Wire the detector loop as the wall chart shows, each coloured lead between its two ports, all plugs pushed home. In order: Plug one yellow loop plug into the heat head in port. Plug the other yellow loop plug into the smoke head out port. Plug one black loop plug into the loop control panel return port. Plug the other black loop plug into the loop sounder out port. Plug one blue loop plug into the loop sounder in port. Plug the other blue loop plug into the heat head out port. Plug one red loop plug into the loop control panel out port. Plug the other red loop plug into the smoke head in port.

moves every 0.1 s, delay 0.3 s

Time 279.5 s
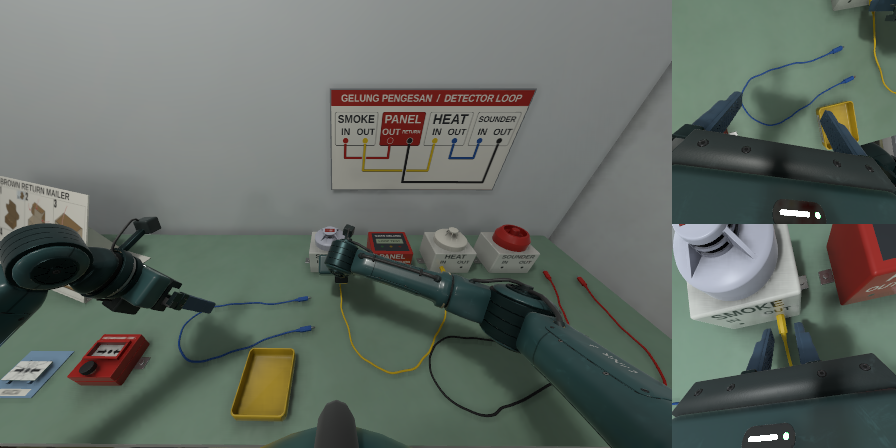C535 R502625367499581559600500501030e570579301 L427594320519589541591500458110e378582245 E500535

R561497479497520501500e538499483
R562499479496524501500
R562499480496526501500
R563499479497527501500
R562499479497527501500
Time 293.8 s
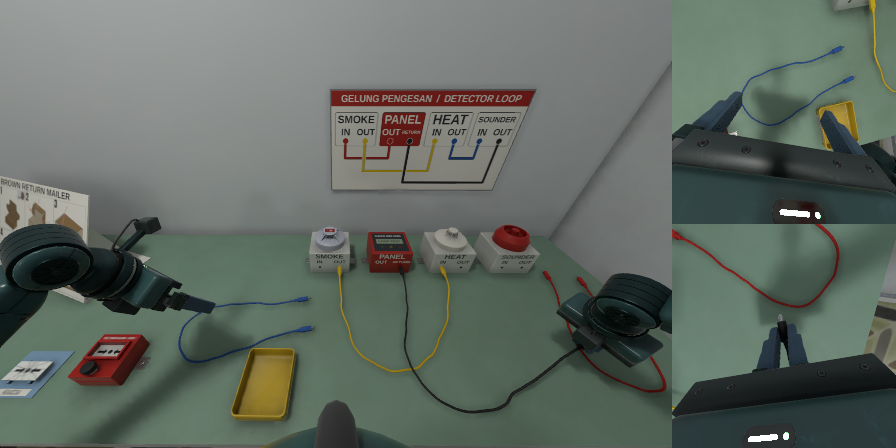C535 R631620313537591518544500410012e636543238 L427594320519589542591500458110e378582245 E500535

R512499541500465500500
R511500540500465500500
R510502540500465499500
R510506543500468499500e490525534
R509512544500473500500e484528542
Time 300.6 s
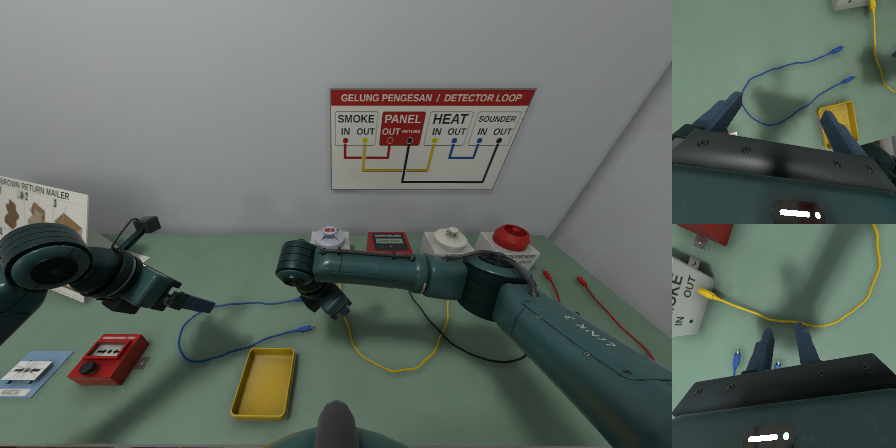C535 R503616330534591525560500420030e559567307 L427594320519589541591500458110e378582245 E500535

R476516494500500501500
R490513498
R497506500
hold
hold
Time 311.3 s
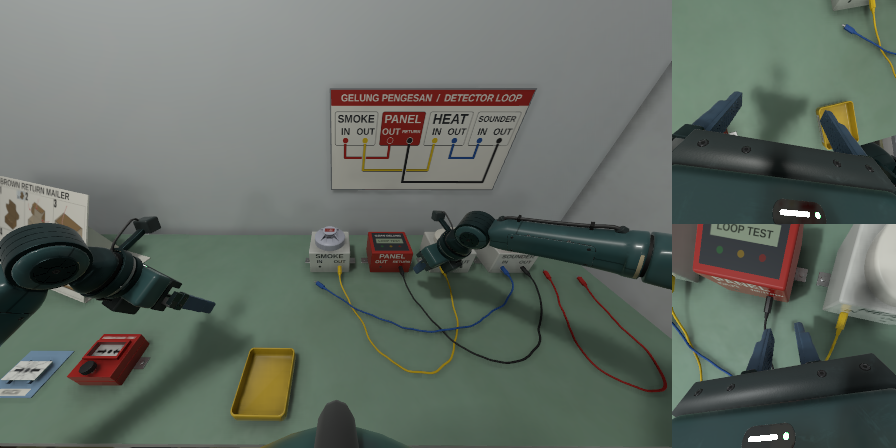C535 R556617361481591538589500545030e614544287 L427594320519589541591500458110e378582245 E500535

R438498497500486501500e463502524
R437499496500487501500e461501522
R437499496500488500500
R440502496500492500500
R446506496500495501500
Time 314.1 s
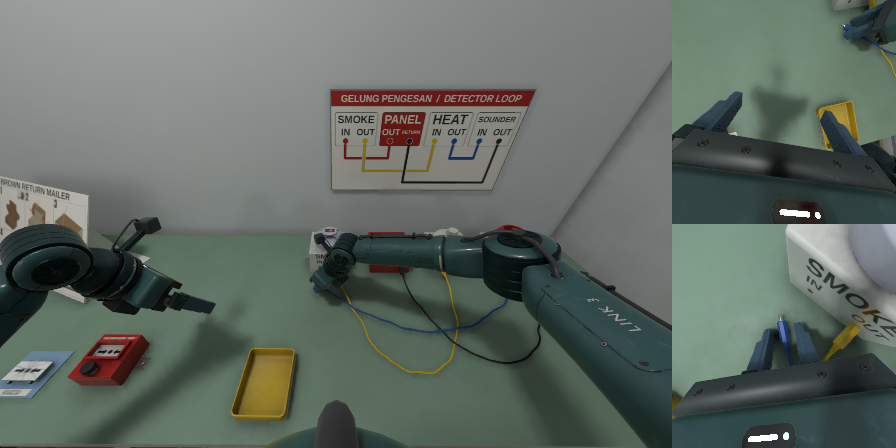C535 R488634360467591527563500577025e566558309 L427594320519589542591500458110e378583245 E500535

hold
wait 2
R505490500
R513479500
R526471499500502500500e527479499
R538469497500504500500e538475495
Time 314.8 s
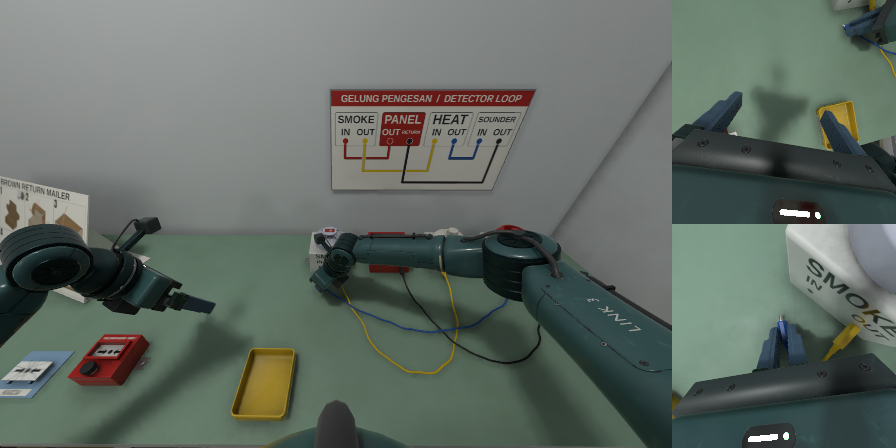C535 R488634360468591527563500577012e566558309 L427594320519589541591500458110e378583245 E500535

R549476496500509500500
R556486495499513500500
R560493495499516500500
R560498494500518500500e540493479
R560500494500518500500e539493476
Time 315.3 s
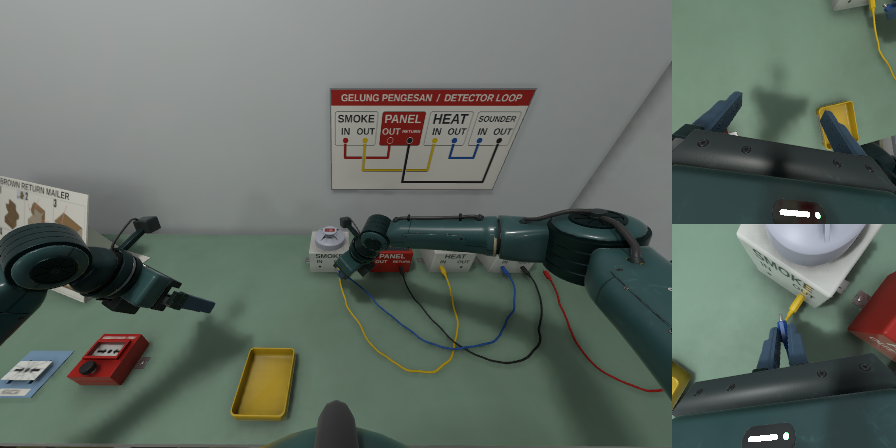C535 R508620359470591531571500570012e583548307 L427594320519589541591500458110e378582245 E500535

R560500494500518500500e535495475
R560500494499519499500
R561499494500519500500
R562500493500518500500
R562499493500518500500e526498469
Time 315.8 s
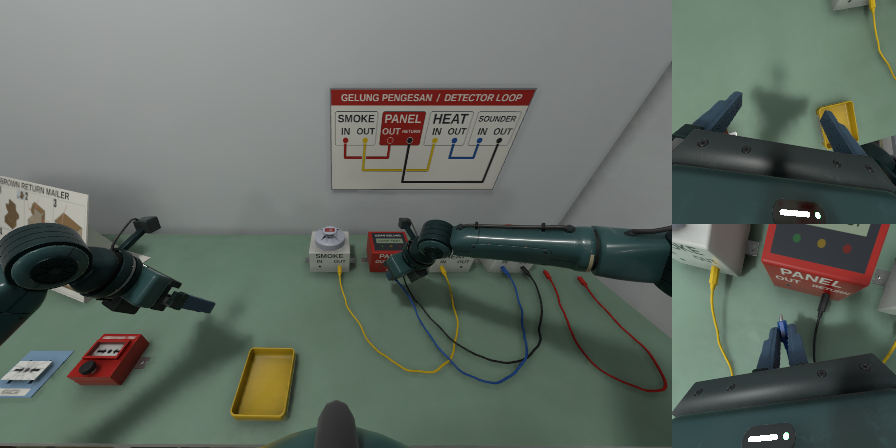C535 R541619356482591538591500542012e607544294 L427594320519589541591500458110e378583245 E500535

R560499494500517500500e521496472
R561500494500515500500
R559505498499511500500
R553511504499506499500
R534518514500502499500
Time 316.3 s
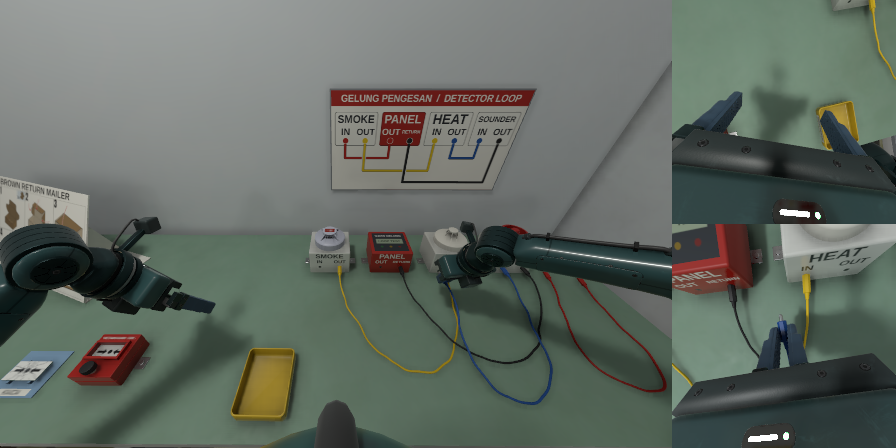C535 R575618352496591542600500510012e622543277 L427594320519589541591500458110e378582245 E500535

R514522522
R502519523
R499513519
R500506510
hold
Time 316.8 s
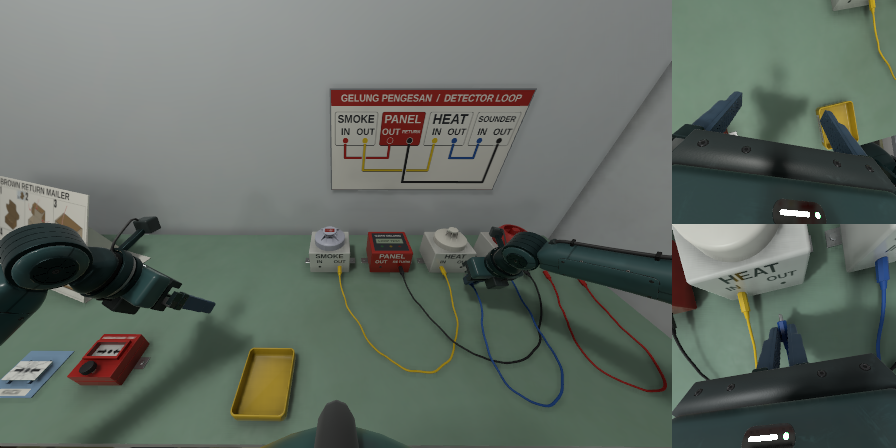C535 R594627359499591542600500502012e625546272 L427594320519589541591500458110e378582245 E500535

hold
hold
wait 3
R505500506e497497505
R510500512
R508499513
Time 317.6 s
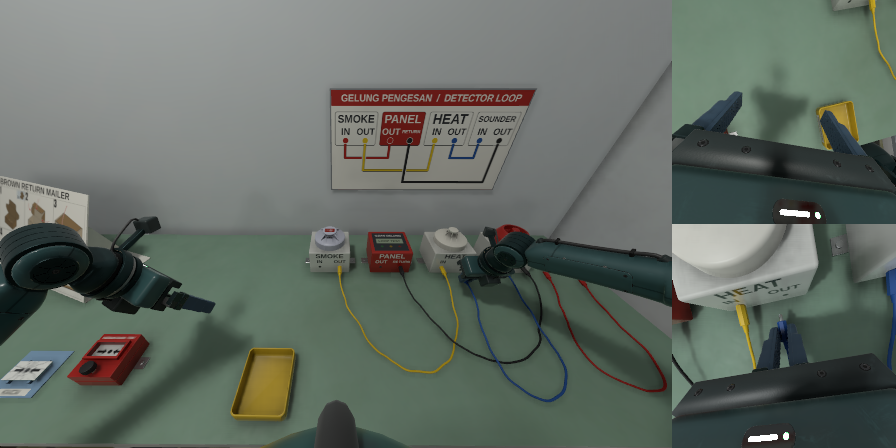C535 R594629363500591542600500502012e622548277 L427594320519589542591500458110e378582245 E500535

R503500510
R500500509
R499500509
R500500509
R500500511
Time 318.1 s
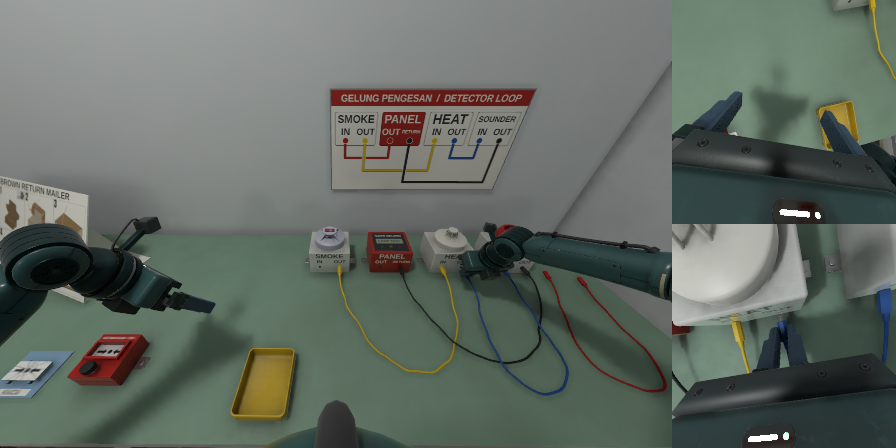C535 R597629368500591542600500502012e620548280 L427594320519589541591500458110e378582245 E500535

R500501513
R500501515
R500500512
hold
hold
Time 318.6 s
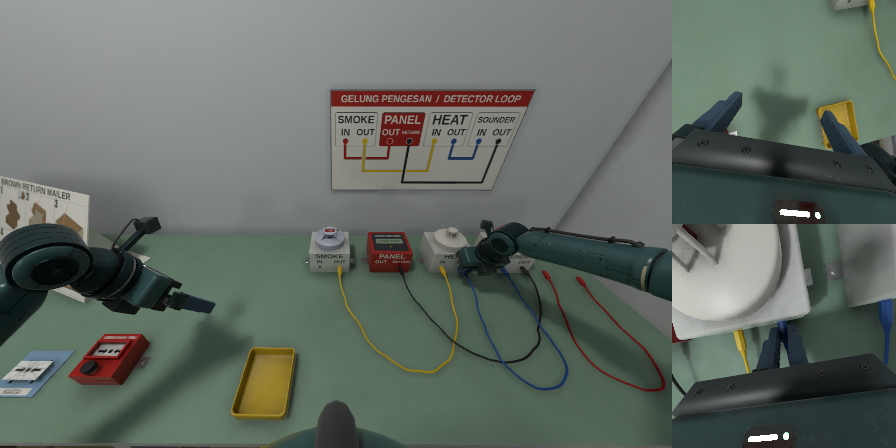C535 R597629372500591540600500502012e617549284 L427594321519589542591500458110e378583245 E500535

R500500505
R500500500
R499500499
hold
hold
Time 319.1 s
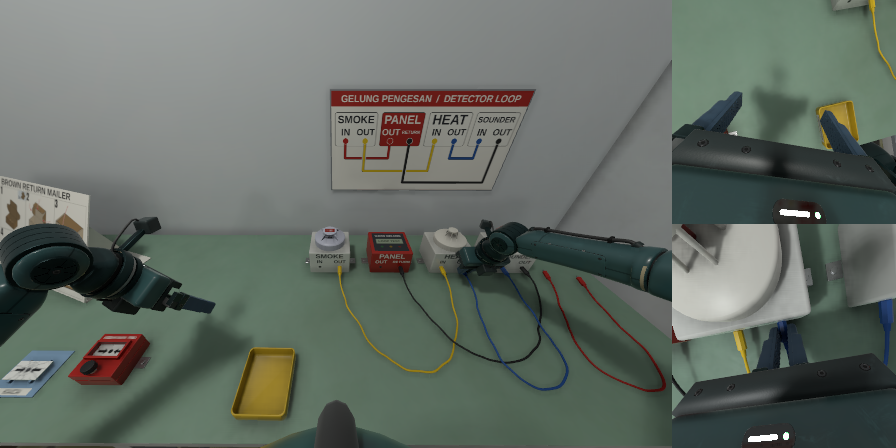C535 R597629371500591541600500502012e617549283 L427594321519589542591500458110e378582245 E500535

R499499500500500501518
hold
R500500499500500500500
hold
R501499499
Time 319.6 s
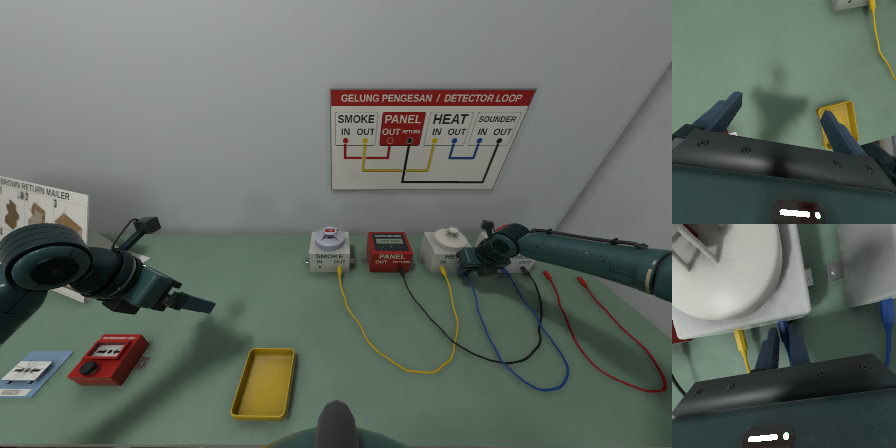C535 R597629371499591542600500501015e618549282 L427594320519589541591500458110e378582245 E500535

R502490495
R507480491
R524476491502503500500
R541478493504506500500e516490476
R554485497506509500500e513494480
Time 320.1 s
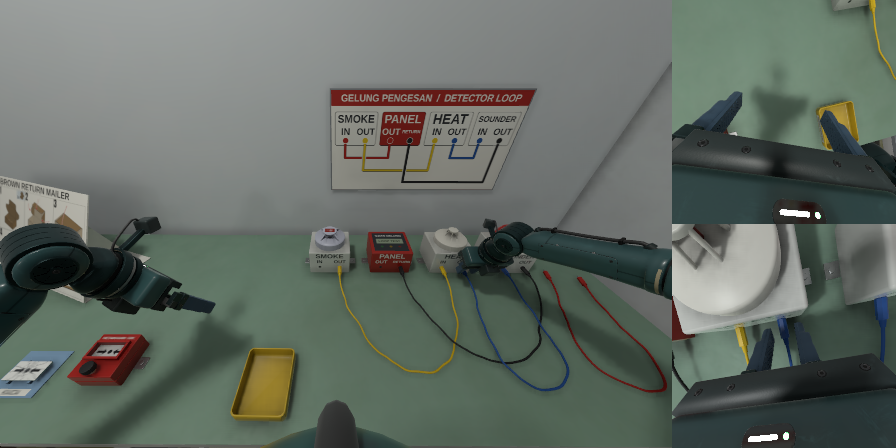C535 R597627370499591542600500502030e619548281 L427594320519589541591500458110e378582245 E500535

R559492501507512500500e509499484
R562496502508513499500
R561497502508513498500
R562496503508513498500
R561497503508512498500
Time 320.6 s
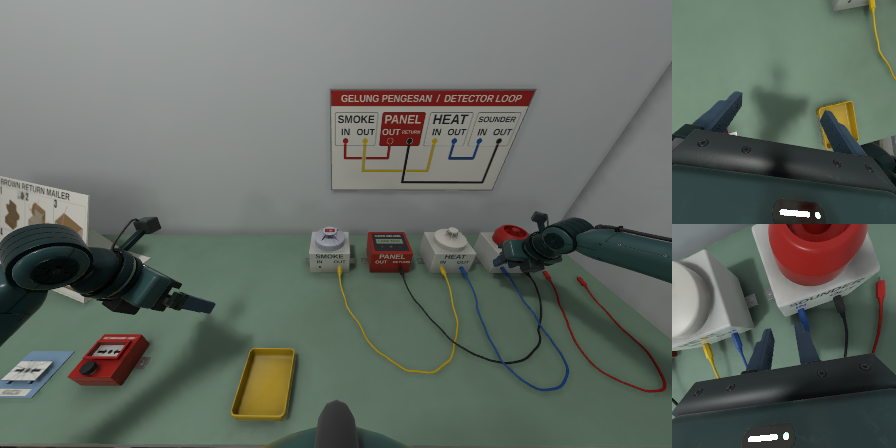C535 R623618368507586550599501486030e626545270 L427594320519589541591500458110e378583245 E500535

R560500502507511498500
R554505502505509498500
R537511501503505498500
R519516501
R507511501
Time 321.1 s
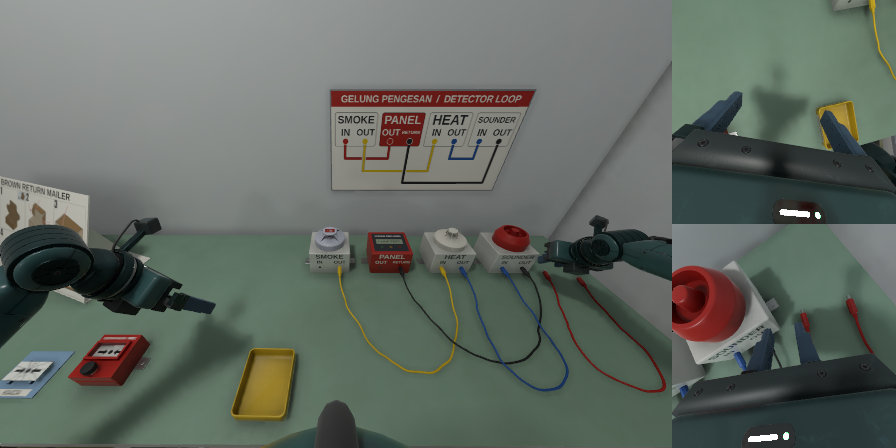C535 R656617369522578559593501464030e627548268 L427594320519589541591500458110e378583245 E500535

R502504501
hold
hold
hold
hold
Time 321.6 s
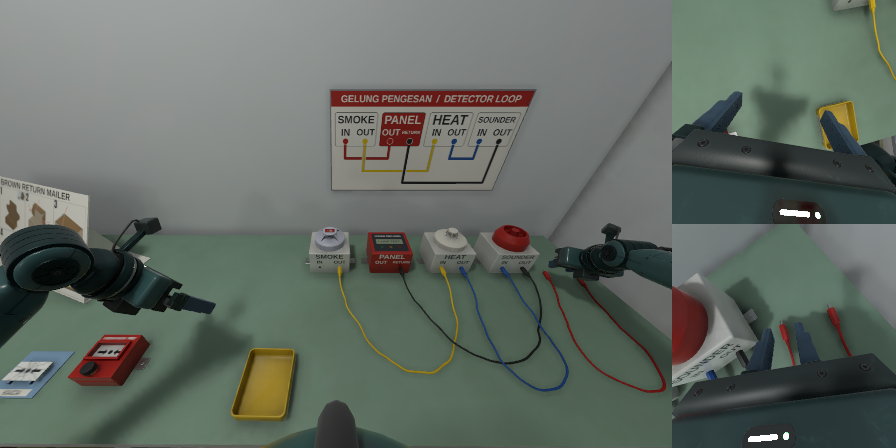C535 R665622370524577559592500461030e625553272 L427594320519589541591500458110e378583245 E500535

hold
R499508503
R498517505
R498522505
R499522504
R500518502
R501513500
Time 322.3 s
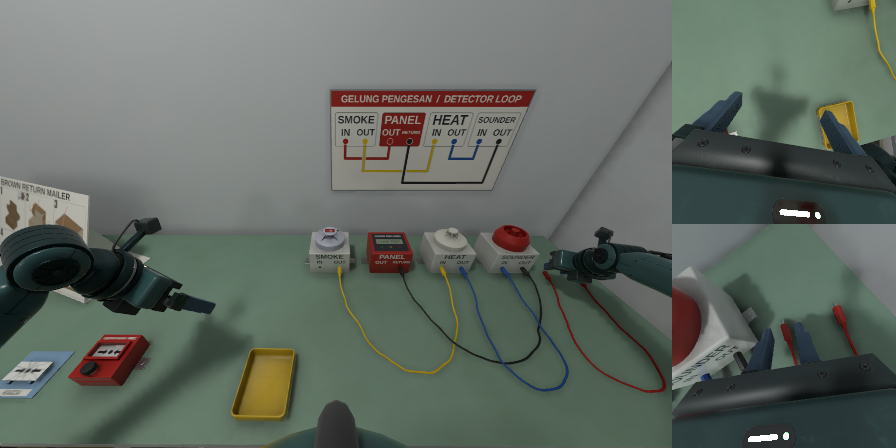C535 R664627371524577559592501462030e623556274 L427594320519589541591500458110e378583245 E500535

R501506500
R500502500
hold
R500500500500500500470
hold
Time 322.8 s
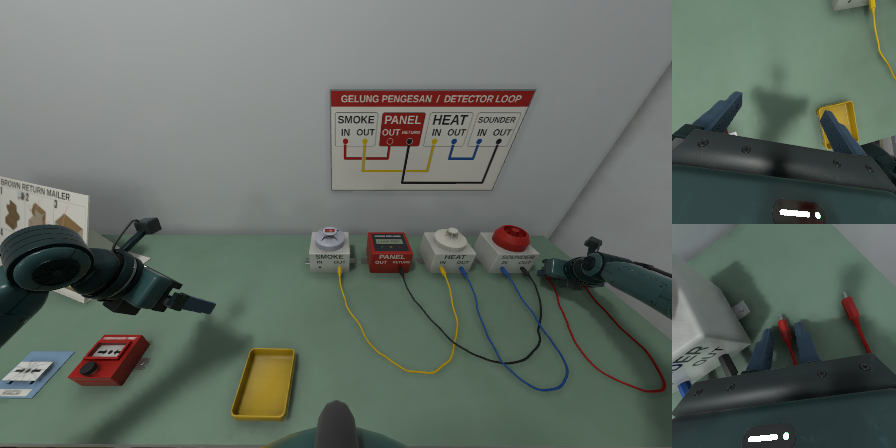C535 R664634372524577560592500462030e618562278 L427594320519589541591500458110e378583245 E500535

hold
hold
hold
hold
hold
hold
